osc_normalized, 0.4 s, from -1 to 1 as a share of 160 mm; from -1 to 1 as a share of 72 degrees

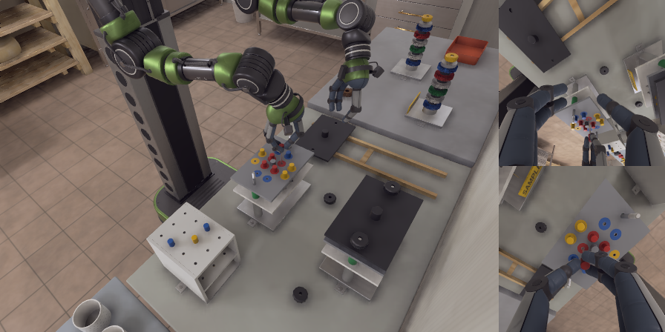R 598 -89 230, -4 -2 -100, -69 -72 4, 2, tips 0 -9 145, 12 8 146, -12 11 146. L 667 85 254, -9 -20 -98, 81 -58 4, 43, tips 0 31 145, 12 -29 147, -12 -29 146. Base. Camera 952 -577 800, -49 48 -73, 77 64 -9

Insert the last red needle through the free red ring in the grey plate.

[0.002, -0.002, -0.185, 0.000, 0.000, 0.000, 0.99, 0.000, 0.000, 0.000, 0.000, 0.000, 0.000, 0.000, 0.000, 0.000, 0.000, 0.000, 0.000, 0.000, 0.000, 0.000, 0.31, 0.000, 0.000, 0.000, 0.000, 0.000, 0.000, 0.000, 0.000, 0.000, 0.000, 0.000, 0.000]
